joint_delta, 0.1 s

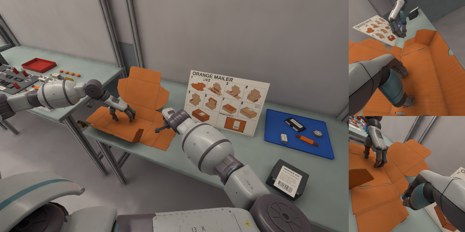R joints 94 64 -80 118 54 -37 29, 695 -175 70, 17 15 -97, 78 58 23, 0, tips 21 51 154, 30 66 155, 6 68 155. L joints 89 52 -71 106 84 -55 -23, 683 125 22, 1 0 -100, -34 94 0, 69, tips 21 -12 153, 29 -101 154, 6 -102 154. Torso joints 409. Base. Camera 133 -469 772, 65 29 -71, 38 -92 -3

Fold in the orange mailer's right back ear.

R543500451442700590274500t500503499i500498499m500500500 L490497492491492506493502t501500500i501497501m500499500 B500500500
